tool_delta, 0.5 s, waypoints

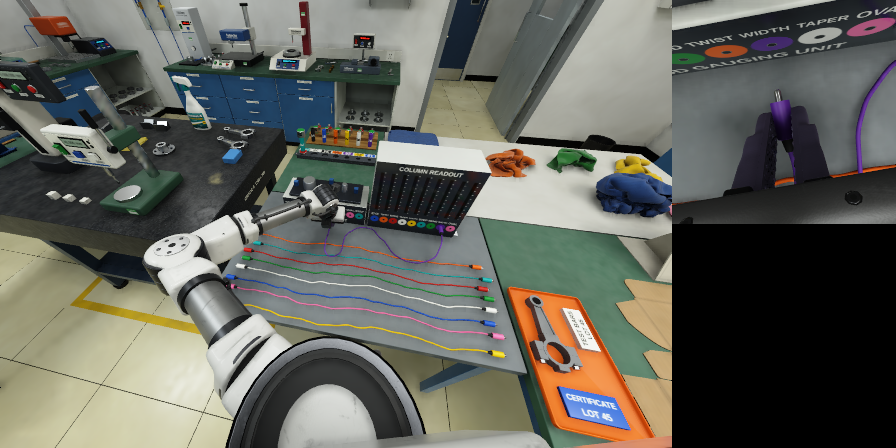R -24 620 567, 4 91 42, 99 1 -11, 13. Base. Camera 678, 0 74 67, 100 0 0

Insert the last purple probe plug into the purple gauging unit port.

R528501512497500508487
